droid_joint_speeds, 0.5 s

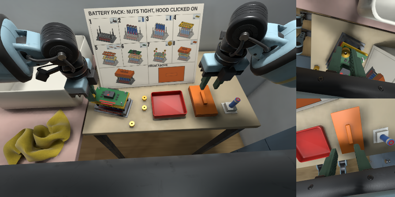R joints 89 45 -56 115 -104 110 61, 461 -226 926, 1 0 -100, 1 -100 0, 36. L joints 119 43 -99 113 -92 82 160, 461 181 893, 1 0 -100, 100 0 1, 18. Torso joints 407. Base. Head -3 58. Camera 182 -4 1298, 53 -3 -84, -5 -100 0

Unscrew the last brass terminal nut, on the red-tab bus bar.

[0.00, 0.00, 0.00, 0.00, 0.00, 0.00, 0.00, 0.67, 0.02, 0.00, -0.02, 0.01, 0.01, -0.02, -0.82, 0.74, -0.002, 0.000, 0.000, 0.000, 0.00, 0.00]
